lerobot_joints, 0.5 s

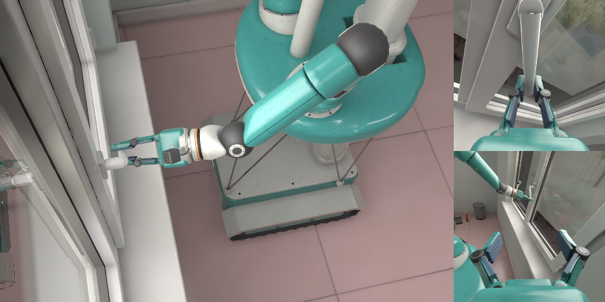R joints 8 -31 136 68 63 58, 309 -108 1251, 47 87 -16, 86 -41 29, 96. L joints 25 6 120 122 34 60, 576 348 1136, 97 -16 -20, -2 -83 56, 16. Torso joints 529. Camera 538 871 2168, -15 -42 -89, -97 22 6
{"right_j1.pos": 8.3, "right_j2.pos": -30.9, "right_j3.pos": 136.4, "right_j4.pos": 67.8, "right_j5.pos": 62.7, "right_j6.pos": 58.0, "right_grip.pos": 100, "left_j1.pos": 24.5, "left_j2.pos": 5.7, "left_j3.pos": 120.2, "left_j4.pos": 122.0, "left_j5.pos": 34.2, "left_j6.pos": 59.5, "left_grip.pos": 17, "t1.pos": 528.7}

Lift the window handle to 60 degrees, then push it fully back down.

{"right_j1.pos": 6.9, "right_j2.pos": -30.9, "right_j3.pos": 136.4, "right_j4.pos": 67.7, "right_j5.pos": 61.4, "right_j6.pos": 58.7, "right_grip.pos": 100, "left_j1.pos": 27.9, "left_j2.pos": 6.7, "left_j3.pos": 118.0, "left_j4.pos": 124.6, "left_j5.pos": 30.0, "left_j6.pos": 35.5, "left_grip.pos": 0, "t1.pos": 528.5}
